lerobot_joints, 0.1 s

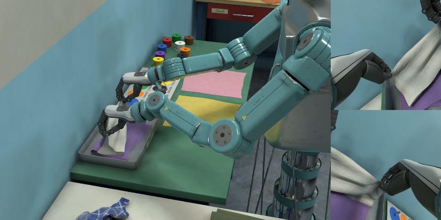R joints 40 12 -50 77 -18 -55 62, 629 -96 103, 43 -3 -90, 90 -5 43, 0, tips 17 39 122, 21 55 123, 4 46 125. L joints 40 16 -51 76 -13 -46 59, 630 106 89, 43 -2 -90, -90 5 -43, 0, tips 16 -41 123, 21 -54 125, 5 -47 125. Torso joints 390. Base. Camera 229 1361 917, 15 -86 -49, -98 -18 2
{"right_j1.pos": 40.1, "right_j2.pos": 11.7, "right_j3.pos": -49.9, "right_j4.pos": 77.1, "right_j5.pos": -18.1, "right_j6.pos": -55.1, "right_j7.pos": 62.0, "right_grip.pos": 0, "right_thumb_x.pos": 17.4, "right_thumb_y.pos": 39.2, "right_thumb_z.pos": 121.8, "right_index_x.pos": 20.8, "right_index_y.pos": 54.5, "right_index_z.pos": 122.6, "right_middle_x.pos": 4.0, "right_middle_y.pos": 45.8, "right_middle_z.pos": 124.5, "left_j1.pos": 39.9, "left_j2.pos": 16.0, "left_j3.pos": -51.0, "left_j4.pos": 76.4, "left_j5.pos": -12.9, "left_j6.pos": -46.2, "left_j7.pos": 59.0, "left_grip.pos": 0, "left_thumb_x.pos": 16.5, "left_thumb_y.pos": -41.1, "left_thumb_z.pos": 123.0, "left_index_x.pos": 20.7, "left_index_y.pos": -53.6, "left_index_z.pos": 125.2, "left_middle_x.pos": 5.2, "left_middle_y.pos": -46.9, "left_middle_z.pos": 125.1, "t1.pos": 390.1, "forward.pos": 0.0, "left.pos": 0.0, "turn_left.pos": 0.0}

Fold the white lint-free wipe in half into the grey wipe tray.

{"right_j1.pos": 40.8, "right_j2.pos": 10.6, "right_j3.pos": -49.8, "right_j4.pos": 73.3, "right_j5.pos": -19.6, "right_j6.pos": -52.4, "right_j7.pos": 63.2, "right_grip.pos": 0, "right_thumb_x.pos": 16.6, "right_thumb_y.pos": 47.0, "right_thumb_z.pos": 118.9, "right_index_x.pos": 20.5, "right_index_y.pos": 52.1, "right_index_z.pos": 121.6, "right_middle_x.pos": 4.6, "right_middle_y.pos": 40.9, "right_middle_z.pos": 121.8, "left_j1.pos": 41.1, "left_j2.pos": 13.5, "left_j3.pos": -50.6, "left_j4.pos": 69.7, "left_j5.pos": -15.2, "left_j6.pos": -41.7, "left_j7.pos": 60.4, "left_grip.pos": 0, "left_thumb_x.pos": 17.5, "left_thumb_y.pos": -58.2, "left_thumb_z.pos": 115.9, "left_index_x.pos": 20.4, "left_index_y.pos": -40.9, "left_index_z.pos": 120.1, "left_middle_x.pos": 4.7, "left_middle_y.pos": -41.1, "left_middle_z.pos": 121.5, "t1.pos": 390.1, "forward.pos": 0.0, "left.pos": -0.2, "turn_left.pos": 0.0}
